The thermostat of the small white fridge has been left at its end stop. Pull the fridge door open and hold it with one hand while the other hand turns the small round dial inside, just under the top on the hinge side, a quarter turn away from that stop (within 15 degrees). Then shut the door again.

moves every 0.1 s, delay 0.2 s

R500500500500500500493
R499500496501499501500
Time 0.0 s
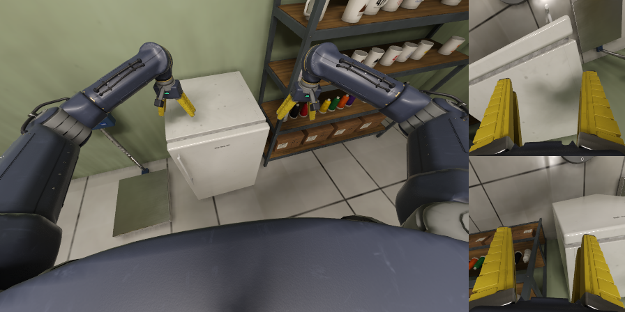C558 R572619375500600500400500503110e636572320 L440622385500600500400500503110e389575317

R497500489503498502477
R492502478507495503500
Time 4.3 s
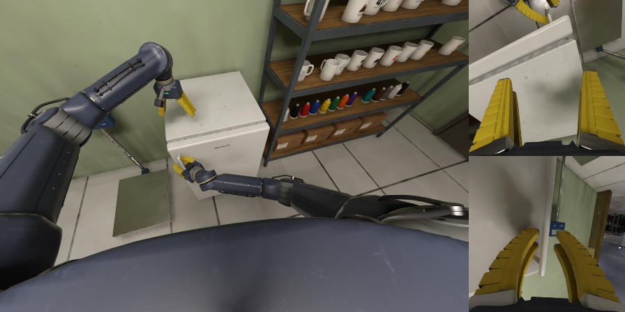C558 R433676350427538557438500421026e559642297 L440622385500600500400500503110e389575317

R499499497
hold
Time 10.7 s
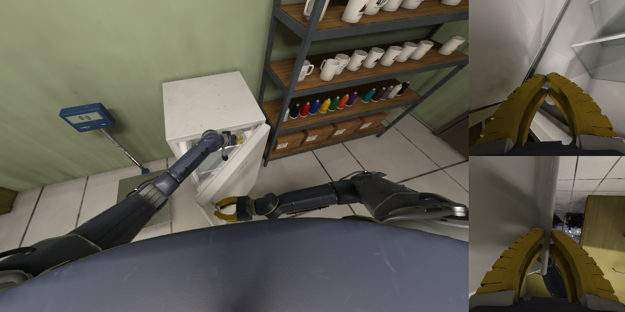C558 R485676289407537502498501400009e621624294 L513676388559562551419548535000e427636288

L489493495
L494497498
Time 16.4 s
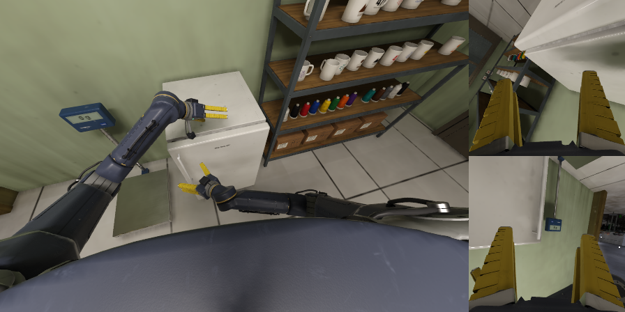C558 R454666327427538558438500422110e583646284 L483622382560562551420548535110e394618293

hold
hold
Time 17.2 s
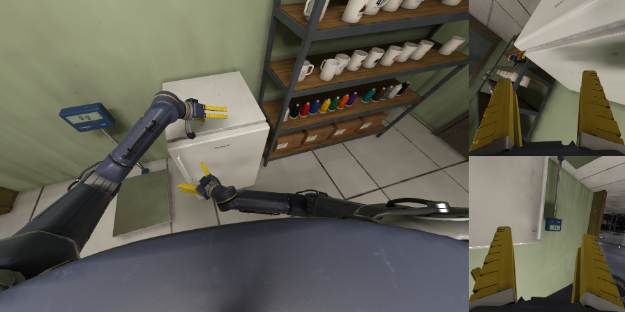C558 R454666327427537558438500422110e583647284 L483622382559562551420548535110e394618293

hold
hold
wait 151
done
